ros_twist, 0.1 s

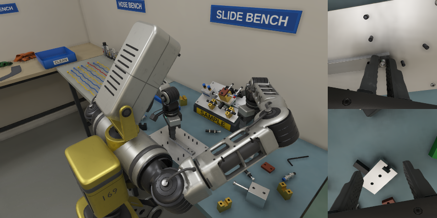R 540 -140 87, 0 0 -100, 95 -32 0, 62. L 306 96 43, 0 0 -100, 37 93 0, 14. Base. Camera -136 -461 659, 49 67 -55, 78 -62 -6

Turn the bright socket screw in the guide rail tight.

right_twist: {linear: {x: 0.000, y: 0.000, z: 0.000}, angular: {x: 0.00, y: 0.00, z: 0.00}}
right_gripper: {position: 0.062}
left_twist: {linear: {x: 0.000, y: 0.000, z: 0.000}, angular: {x: 0.00, y: 0.00, z: 2.22}}
left_gripper: {position: 0.014}
cmd_vel: {linear: {x: 0.000, y: 0.000}, angular: {z: 0.00}}
